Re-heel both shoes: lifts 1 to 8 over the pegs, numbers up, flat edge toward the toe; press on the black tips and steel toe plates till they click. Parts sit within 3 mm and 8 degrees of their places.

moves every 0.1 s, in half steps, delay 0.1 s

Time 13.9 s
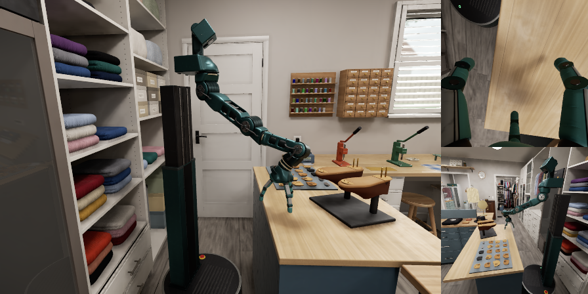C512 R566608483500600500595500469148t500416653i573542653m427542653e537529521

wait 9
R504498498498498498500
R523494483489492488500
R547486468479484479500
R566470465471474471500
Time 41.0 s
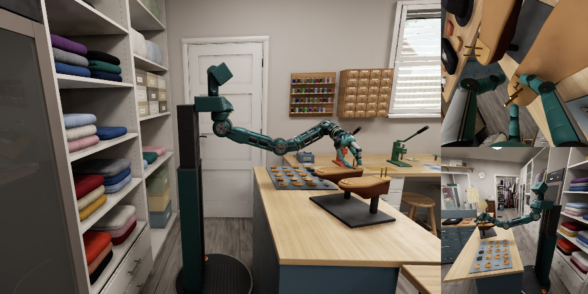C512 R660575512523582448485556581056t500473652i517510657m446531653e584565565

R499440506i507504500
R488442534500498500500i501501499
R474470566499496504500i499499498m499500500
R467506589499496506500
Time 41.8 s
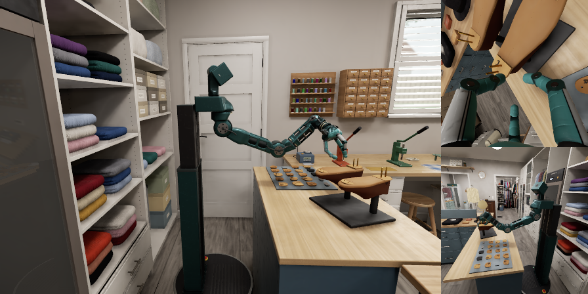C512 R652570534523582448479556580061t500473652i523513653m446531653e582572578

R462542600498492508500
R464540601498492508500
R464540603498492510500
R464540603498492510500
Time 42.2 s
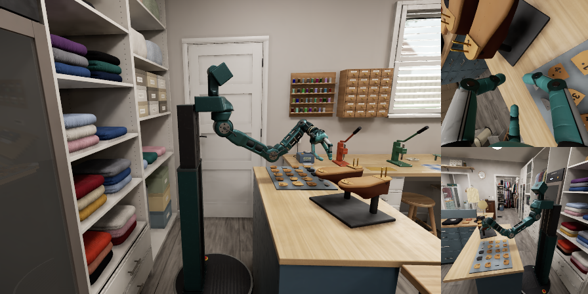C512 R644578556522582448472557578061t500473652i523513653m446531653e575582590

R462542602498492510500
R462540602498494508500
R464540603498494508500
R464540601498492508500
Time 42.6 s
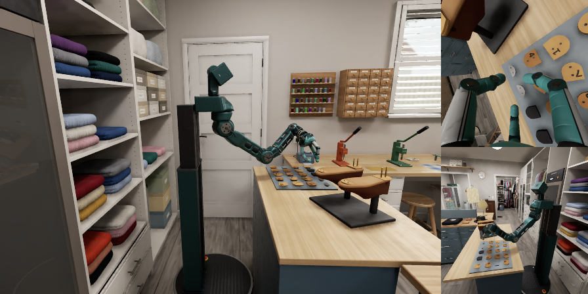C512 R636587577520583447464556575061t500473652i523513653m446531653e568587602

R462540600498492508500
R462540600498492508500
R464540603498494508500
R464540603499494506500
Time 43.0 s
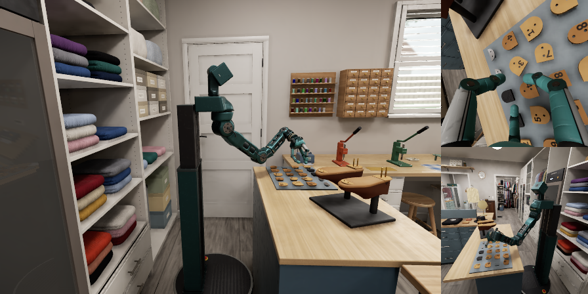C512 R628595599518583447457556571061t500473652i523513653m446531653e561590612

R465540599501496506500
R468540585501496504500
R474538568
R485524538501498502500
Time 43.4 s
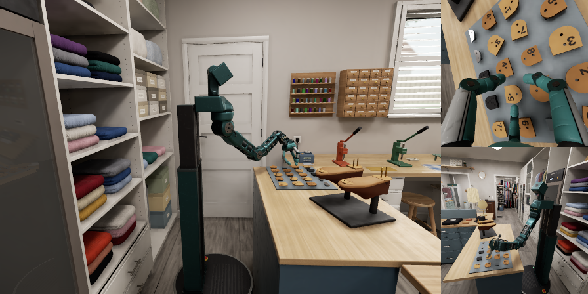C512 R622603617517583446453555569061t500473652i523513653m446531653e556588622

R497508512
hold
R500500498500500500500
Rt500487500i510506500m509495500
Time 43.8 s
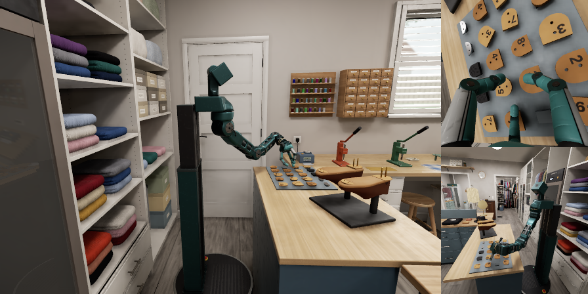C512 R619607624517583447451554569061t500473652i523513653m446531653e554587624

Rt500482500i516509502m518490500
Rt500483500i516509502
Ri516509501m515492500
Ri514508499m513493500
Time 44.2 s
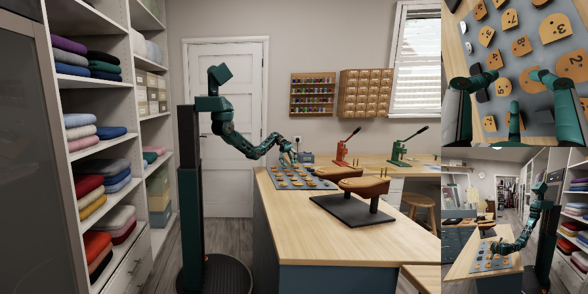C512 R619607624517583447451554569071t500457653i536521654m459524653e554587624

Ri513508498m512493500
Ri510506498m511494499
hold
hold
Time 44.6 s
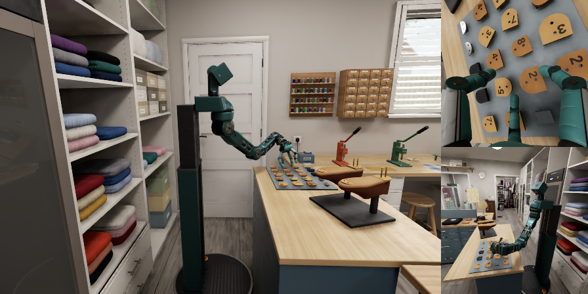C512 R619607624517583447451554569074t500454653i549529653m471517653e554587624

hold
R502524499
R502546499
R500546498
